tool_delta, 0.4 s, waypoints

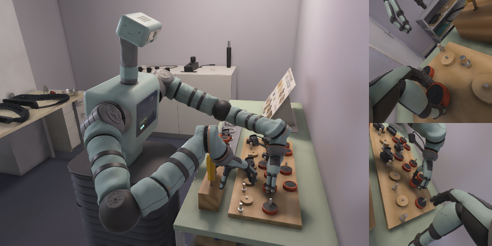R 136 511 691, 0 100 0, 97 0 23, 81, tips 13 -10 103, 20 89 104, 5 90 105. L 279 610 802, -1 100 0, 29 0 96, 43, tips 13 -10 104, 21 -65 105, 5 -65 105. Base. Camera 661, -2 40 92, 100 5 0

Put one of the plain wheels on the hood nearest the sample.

R500500500500500500500t500500500i500500500 L524545440500500501486t501479496i499511499m500510497 B500500500
